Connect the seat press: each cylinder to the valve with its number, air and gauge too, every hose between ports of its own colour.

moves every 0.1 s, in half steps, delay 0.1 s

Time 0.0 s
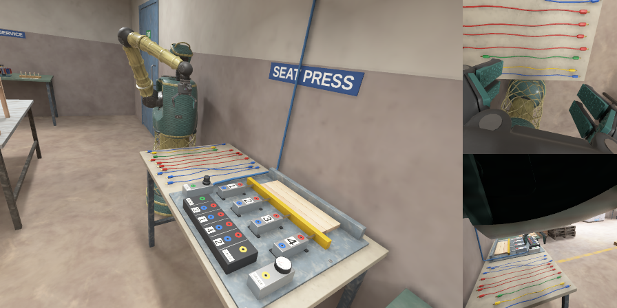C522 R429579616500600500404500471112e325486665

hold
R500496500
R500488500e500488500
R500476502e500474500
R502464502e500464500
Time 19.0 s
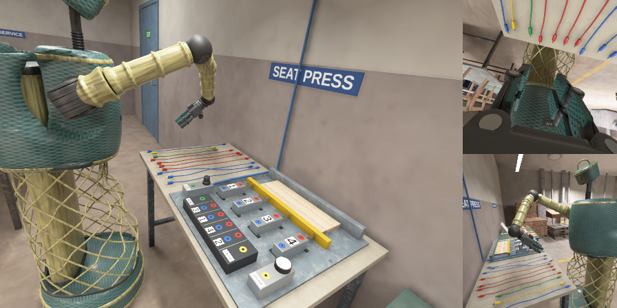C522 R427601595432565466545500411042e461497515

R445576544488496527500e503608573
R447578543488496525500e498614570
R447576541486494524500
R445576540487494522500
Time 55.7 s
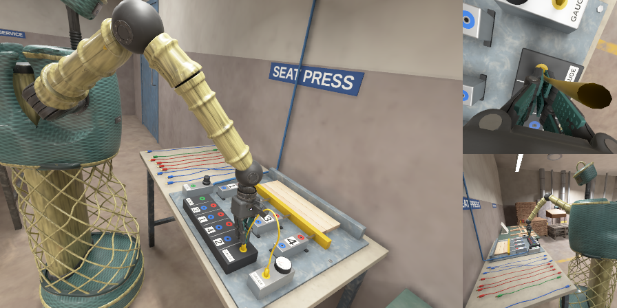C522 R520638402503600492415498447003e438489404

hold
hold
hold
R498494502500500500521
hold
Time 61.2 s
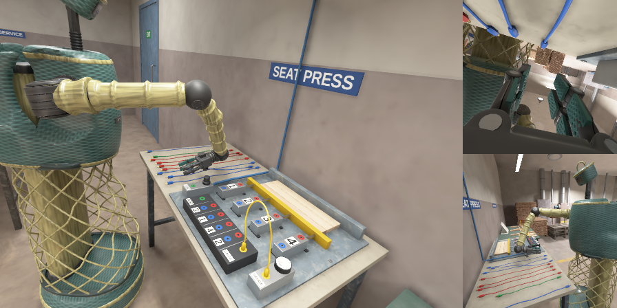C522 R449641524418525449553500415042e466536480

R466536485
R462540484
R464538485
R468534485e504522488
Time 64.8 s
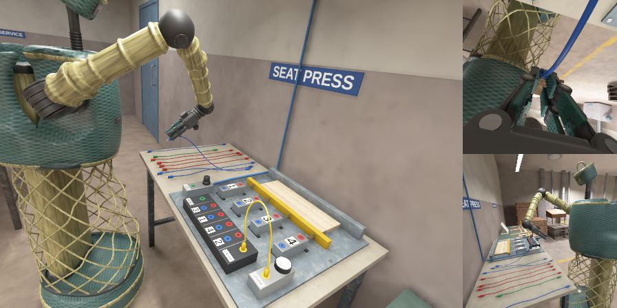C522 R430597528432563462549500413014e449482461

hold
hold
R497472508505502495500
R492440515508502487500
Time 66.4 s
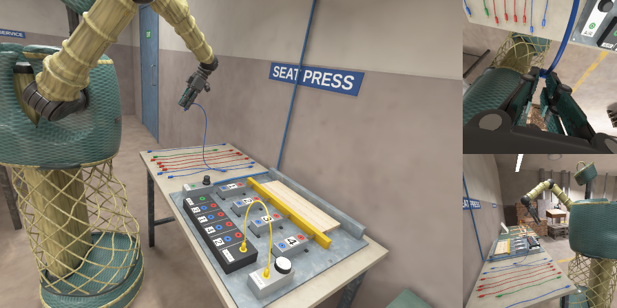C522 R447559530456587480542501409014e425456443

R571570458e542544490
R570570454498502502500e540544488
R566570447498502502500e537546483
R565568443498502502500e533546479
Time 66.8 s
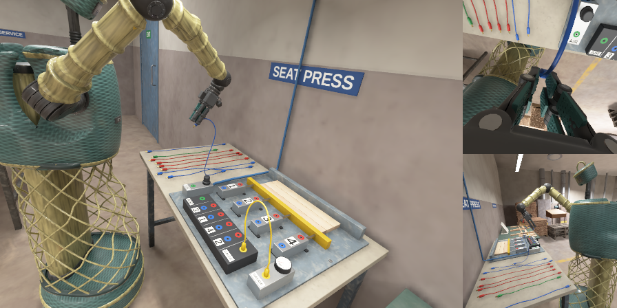C522 R463574521453586480540500408014e435466441

R560566438498504500500e530544474
R556562434500504500500
R554558425500502498500
R548554420501502496500
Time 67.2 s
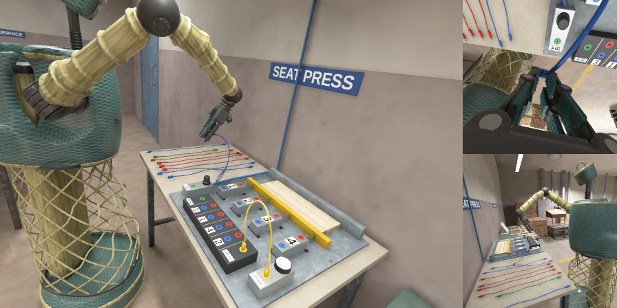C522 R476588506451585481537501407014e442476435

R543550417501502490500e502524446
R539546413504502484500e492520434
R536542408507502481500e478510428
R532538404507504477500e469504421
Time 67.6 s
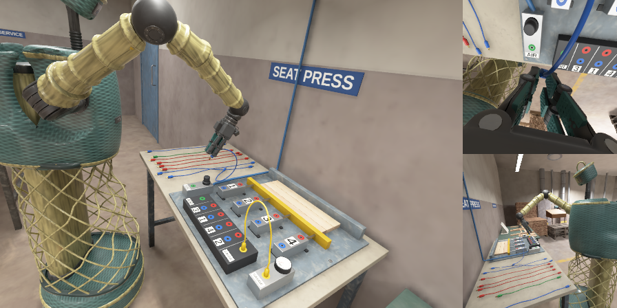C522 R486599487458589485536501407014e442482423

R528534403508504475500e462502416
R525530403508502473500e456502415
R523530398508502473500e452504412
R521528398508504473500e450508414
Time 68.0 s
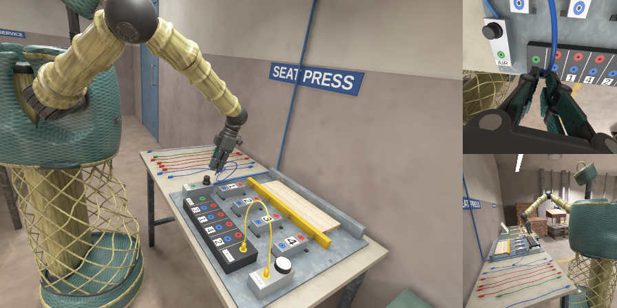C522 R492607465475597492533501406014e435484404

R519532398508504473500e448514415
R519532400508504475500e447518419
R521534400508502475500e447522421
R521536402506502473500e448526426
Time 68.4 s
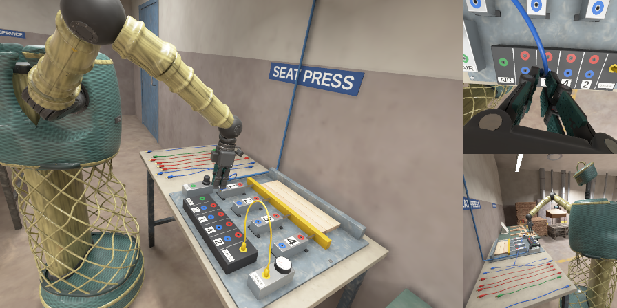C522 R497614443494600499531501405014e423487385

R519540402506504475500e448532428
R518544406505504477500e451538432
R516552407505502477500
R515554413505502479500
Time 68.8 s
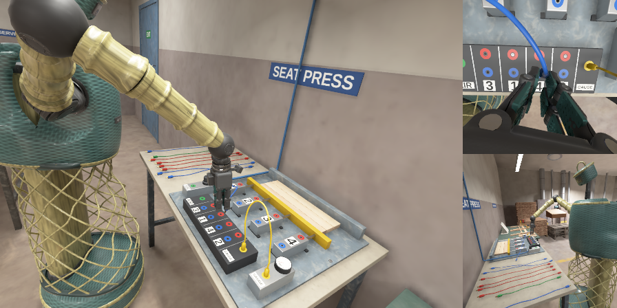C522 R501624421513599505529501404014e413495369

R510548433504500484500
R507540453502500488500
R506522475e494518487
hold
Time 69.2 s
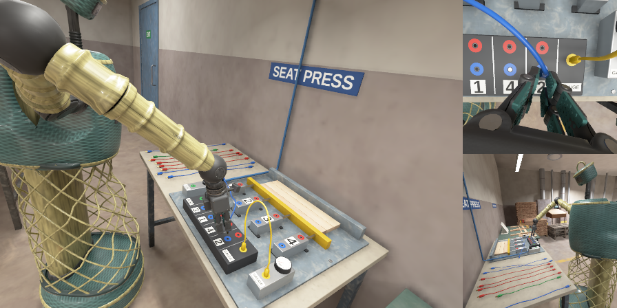C522 R504634408523597508529501404014e407503360

hold
hold
hold
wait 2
R499498504
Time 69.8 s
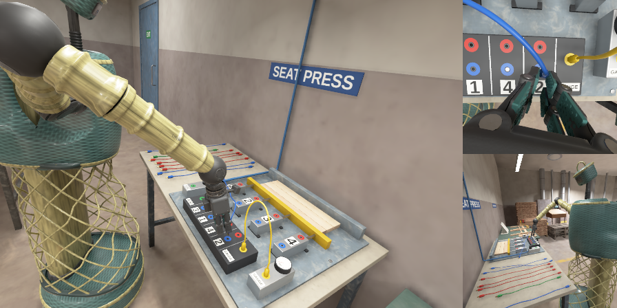C522 R504634407524597507529500404014e406504359

hold
hold
hold
R500506502500500498500
R499514504
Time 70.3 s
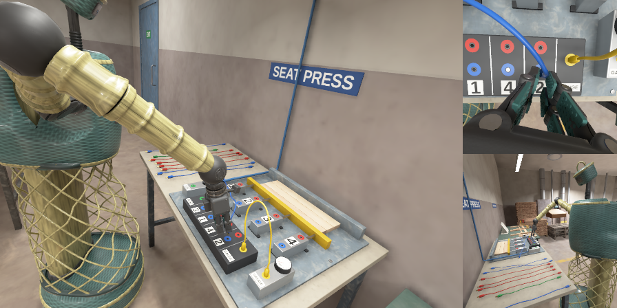C522 R504634408524597507529500404014e406503360

R499520504503500496500
R500522502
R500518500500500498500
R500514500
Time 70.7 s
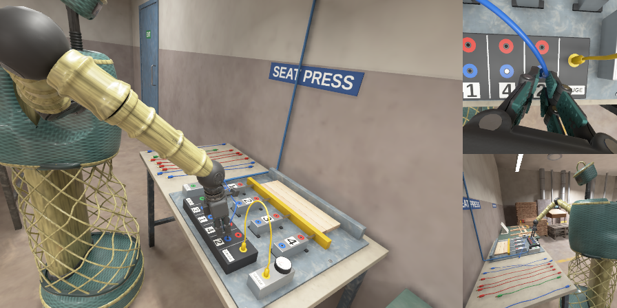C522 R504639408526596508529501404014e408505360

R500510502
R500508502
hold
hold
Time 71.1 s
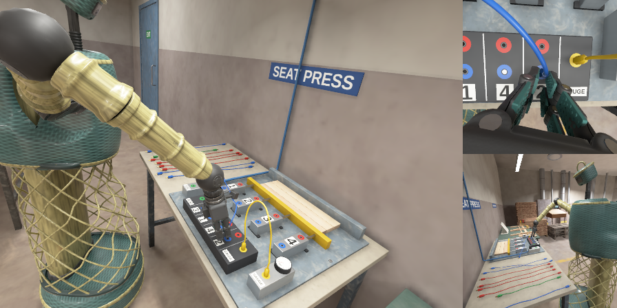C522 R504640408526596508528500404014e409505361

R500514502
R500524502e508514499
R498528500
R496528499
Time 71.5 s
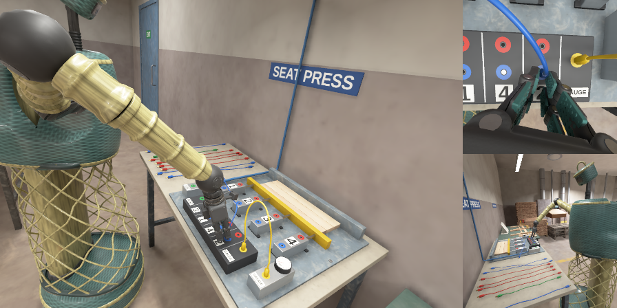C522 R504642408527596508528500404014e410506361

R496534499
R496538497
R498536498
R496530497
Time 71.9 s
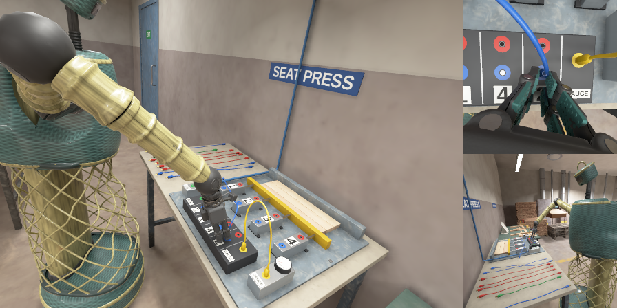C522 R504643408528596508529500404014e410507361

R498522500
R498510500
R498500500
R500492502
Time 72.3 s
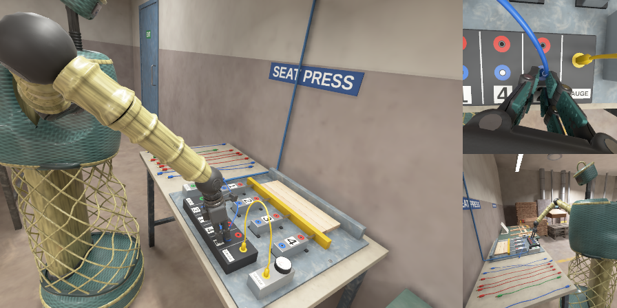C522 R504643408527596508529500404014e410507361

R500490502
hold
hold
R498498502500500500500
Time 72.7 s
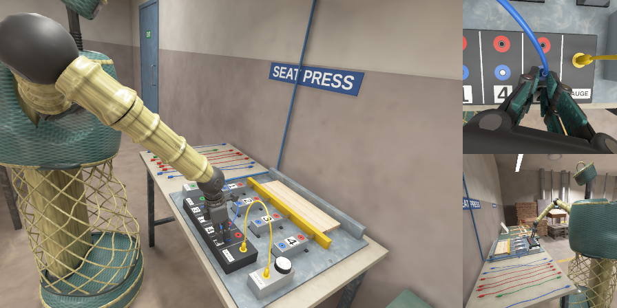C522 R504643408525596508529501404014e410506361

hold
hold
hold
R500498502
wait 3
R500498502500500500510
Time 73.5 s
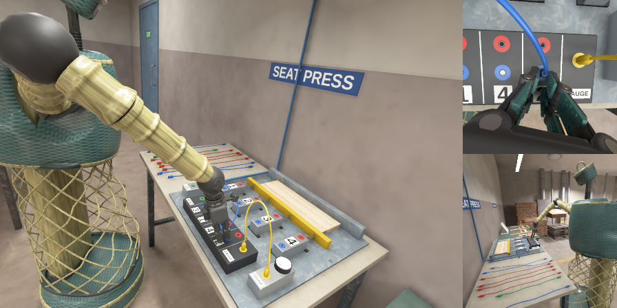C522 R504643408525596508529501404014e411506361

hold
hold
hold
R498492500
R498464500
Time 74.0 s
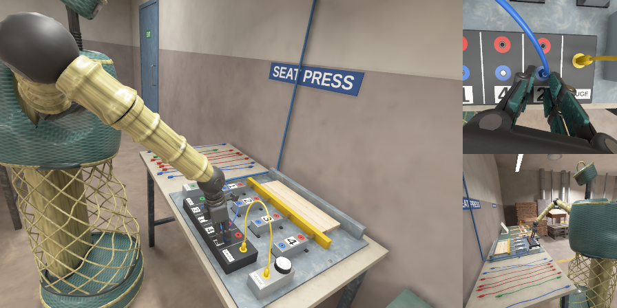C522 R504643408525596508529501404024e411506361

R497432504498500498518
R497408508e459464490
R498400512500502502500e459466490
R499398518499510506500e471456506
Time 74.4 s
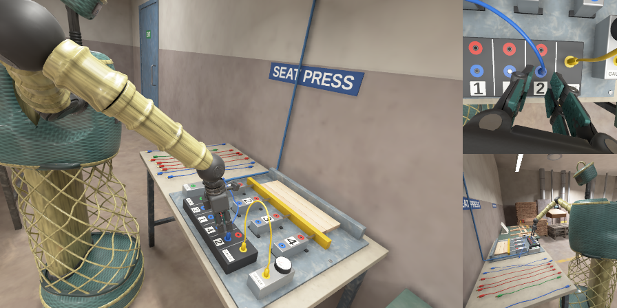C522 R504630409527596508529500404040e404500360

R500402530499516510500e488446525
R499410550498524514500e508438544
R498422568498530516500e527436561
R498444583497532518500e544442573
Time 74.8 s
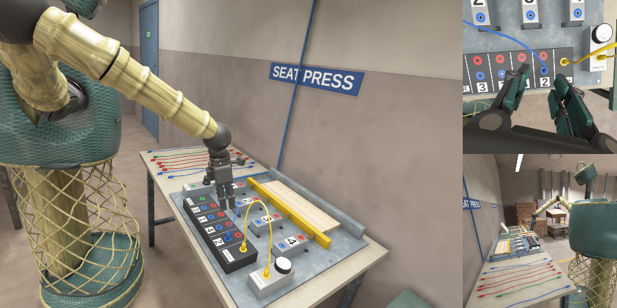C522 R504608415521598504517501401042e401489364

R498464593499534520500e555450581
R497486601501538520500e562464584
R497502603503538521500e565478582
R496514598505536519500e562492572
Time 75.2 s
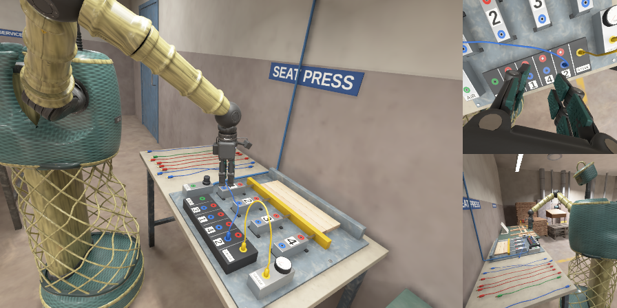C522 R503600435507600499490500401042e412478382

R496518594505536519500e557502563
R497522587508536517500e552510556
R497524587510536518500e549516550
R495524586510536518500e546520541
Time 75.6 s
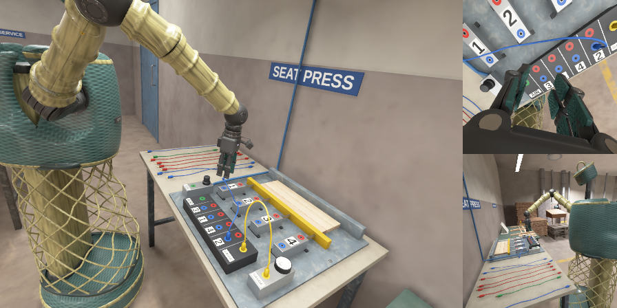C522 R502603455493600502462499407042e425477397

R498524585510534516500e541522536
R498524585512534514500e537524534
R498524585514536514500e534526527
R498524585514536512500e533528523
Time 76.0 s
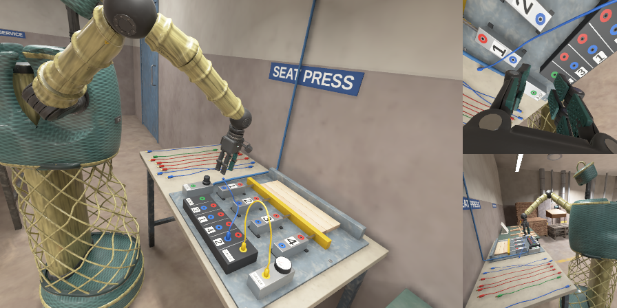C522 R501609475482598513439499421042e435482407

R497526587515536510500e531530521
R499526591517536511500
R498526597519536511500
R500528599519538509500
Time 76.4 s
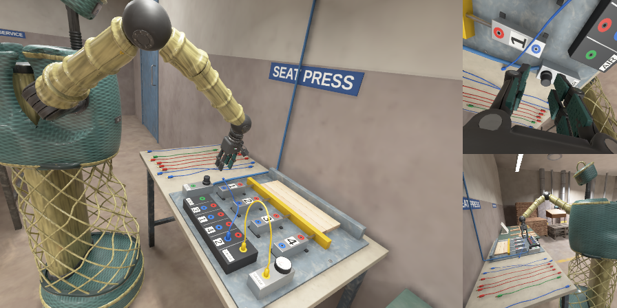C522 R500615494478594528419499441042e442488413

R499532601519538507500e530538519
R499534601519536505500e530542519
R500536597518534505500e529540524
R500540595518530503500
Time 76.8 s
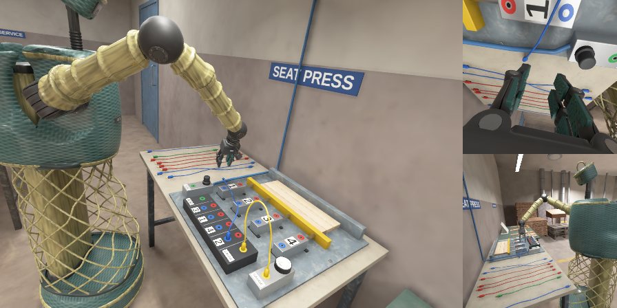C522 R500622517483587545406499466042e449495420

R501542587514524500500
R501540565510518499500
R502534543506510499500
R501518518504504499500
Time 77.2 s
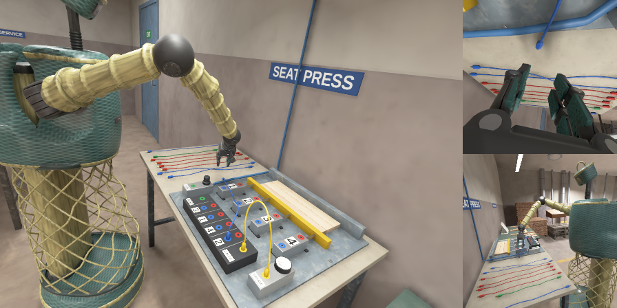C522 R499631536490582556401499484042e455503428

hold
hold
R500500500
hold
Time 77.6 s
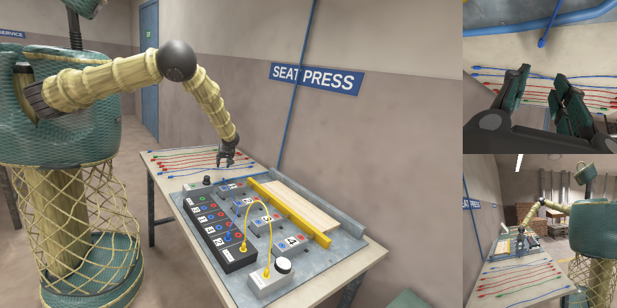C522 R500633538491581558401499486042e456506429

R500500500
R500500498
hold
hold
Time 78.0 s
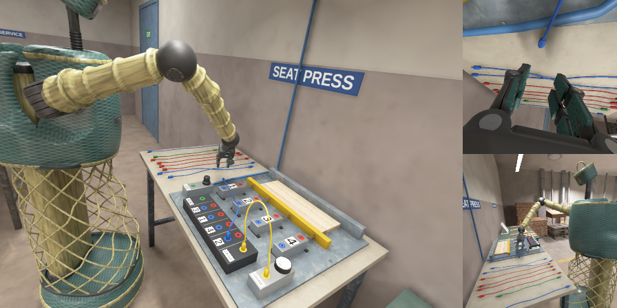C522 R500633538491581558401499486042e456506429

R500502500500500500486
R502516502498502500500
R505532507498504500500
R508546511498506500500
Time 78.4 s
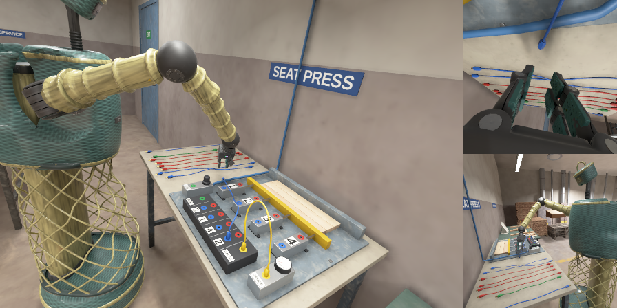C522 R500635538492582557401499486028e457506430

R508554511498508500500
R509552509498508500500
R507548507498506500500e513530518
R505538505498504500500e511528510
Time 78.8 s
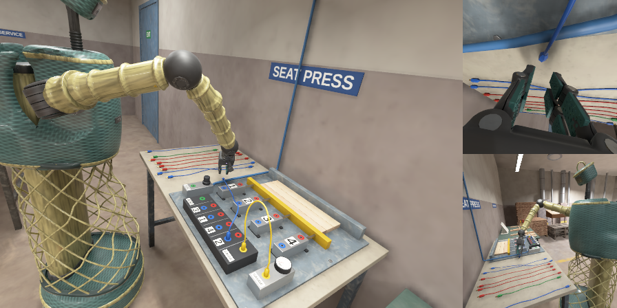C522 R502646540494582556400499491028e460513435

R504528503
R500522500
R500514500
hold
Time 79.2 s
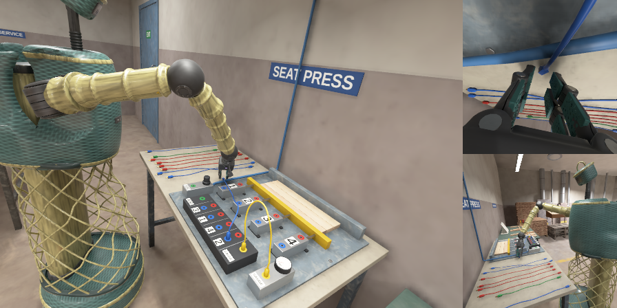C522 R503653541495583556400499493028e462518437

R500502500
hold
hold
R500500502500500500472
hold
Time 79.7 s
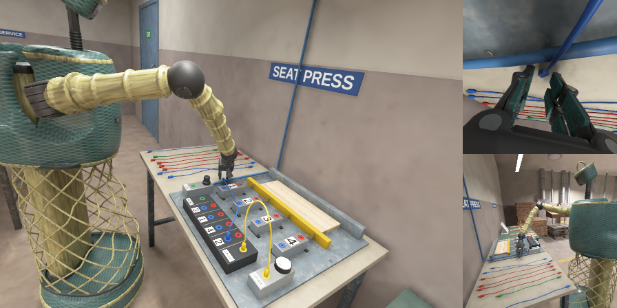C522 R503654541495583556400499493028e462519437

hold
hold
R500496500
R500478498
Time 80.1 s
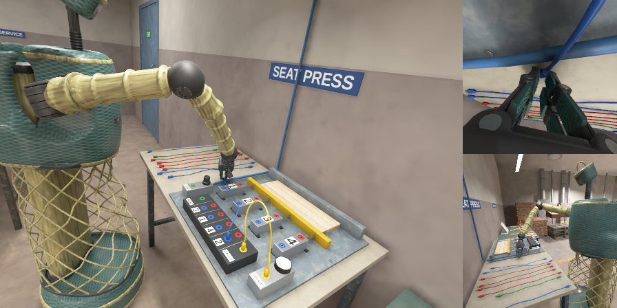C522 R503654541495583556400499493012e463519437

R500456498
R501438496
R499430496
R501440494498498500500
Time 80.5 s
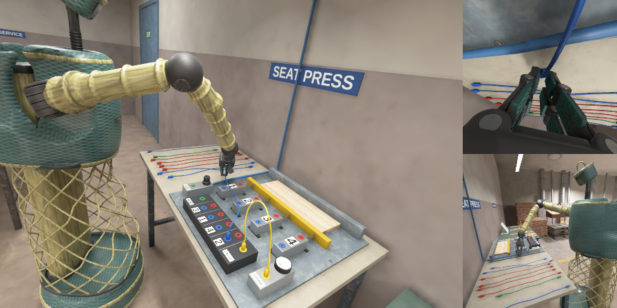C522 R503645540496583556400499493012e460512436

R501456494
R500476498
hold
R500500500
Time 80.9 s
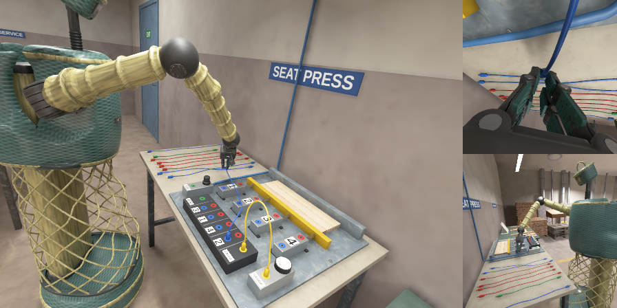C522 R503635539495583555400500492012e457504435

hold
hold
hold
hold
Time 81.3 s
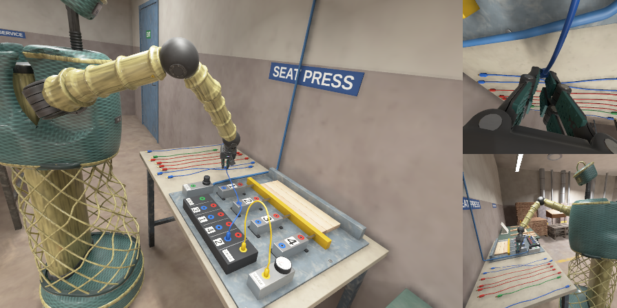C522 R503635539495583555400499492012e457504435

hold
hold
hold
R501480492496490501500e496492497
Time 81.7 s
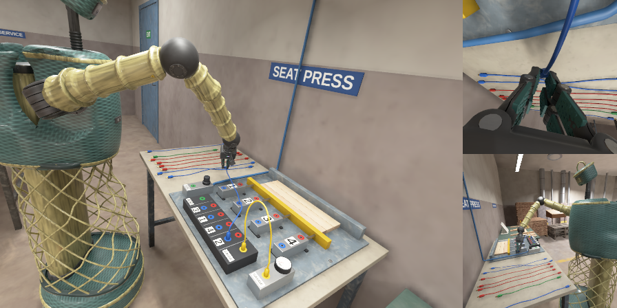C522 R503635539495583555400499492012e457504435

R504460484490478501500e490476502
R505448477484470498500e486462512
R506442473482464495500e483456518
R507442465481462495500e483456518
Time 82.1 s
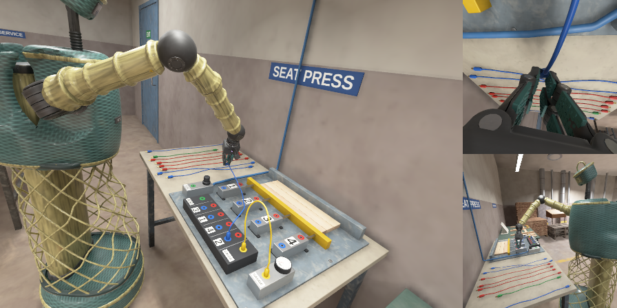C522 R504627535487588547403499475012e455499436

R508448461481460493500
R510456457481460491500
R511460455481460489500
R511462455481460489500
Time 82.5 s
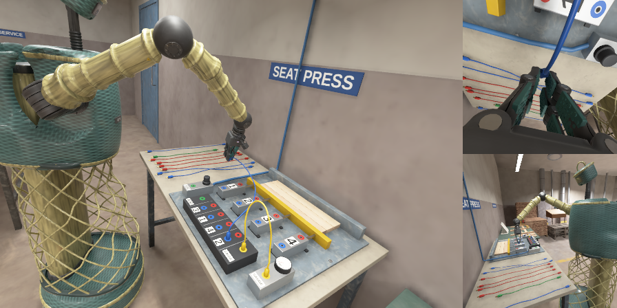C522 R506616526481594530415500448012e451490438

R511466453482458487500
R511472451484460485500e484474500
R511476451486460486500
R514478449488460484500
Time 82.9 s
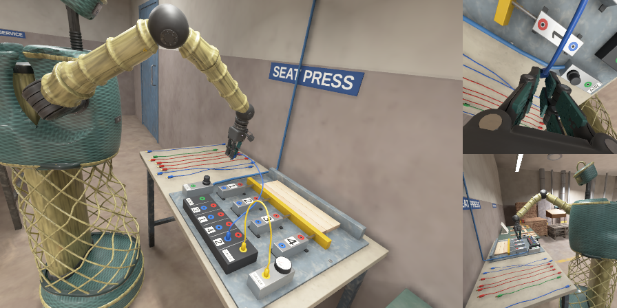C522 R509609516485598513435500424012e448484439

R513478451488462484500
R511480451488462482500
R511484451490462482500e479476479
R514486449493462481500e478482470
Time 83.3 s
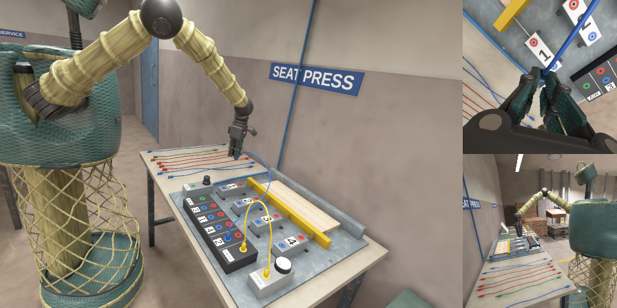C522 R512605504495600502460500408012e443478437

R514488447493462481500e477482466
R514490447495462481500
R514490449497462479500
R514496449499462480500
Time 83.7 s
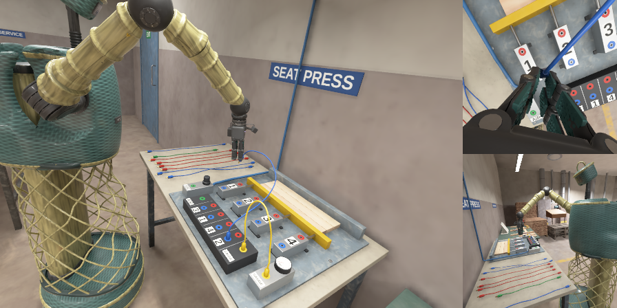C522 R515602493510600499489500401012e438474429

R514500445499462480500
R514506443501460480500e478510430
R514514445503460480500e479522420
R514526443505462481500e483530421
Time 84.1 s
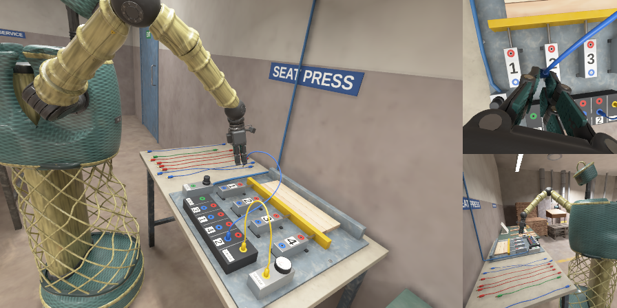C522 R519603481525597505519500402012e433474416

R514538447507462481500e487540421
R512552457507464481500e494550428
R509566467506470485500
R506582475505480491500
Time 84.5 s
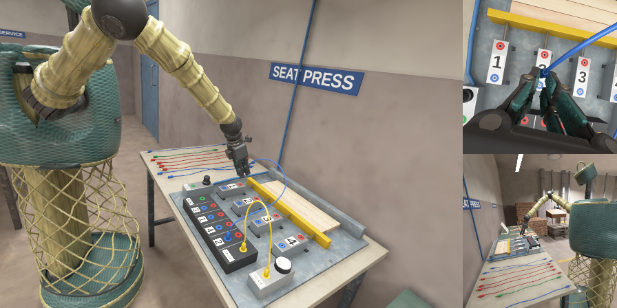C522 R521613470535592519546501411012e431483399

R505590482503490494500e529546496
R503578492e532534515
R500560498
R498532500
